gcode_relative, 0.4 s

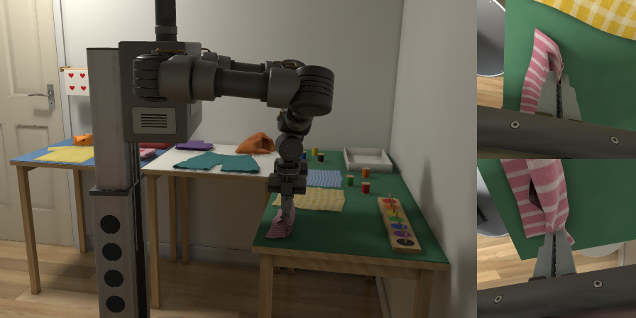R 414 -86 836, 0 0 -100, 99 -15 0, 2. L 439 97 835, 0 0 -100, 99 -15 0, 3. Base. Camera 315 -1356 1332, -3 97 -25, 100 4 1

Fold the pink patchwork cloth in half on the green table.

T1 G91 G1 X-16.2 Y2.0 Z27.4 A0.0 B0.0 C0.0 S0.0
T2 G91 G1 X-17.1 Y3.2 Z27.6 A0.0 B0.0 C0.0 S5.9
